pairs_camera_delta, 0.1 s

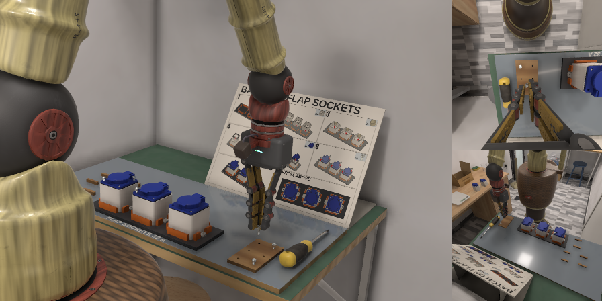R 71 137 1078, -4 95 32, -83 -21 52, 8. Camera 559, 5 -95 -31

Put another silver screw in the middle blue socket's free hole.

position x=-29 y=-26 z=+17 rotation rx=-0.1 ry=-0.1 rz=+0.1 grip=-3
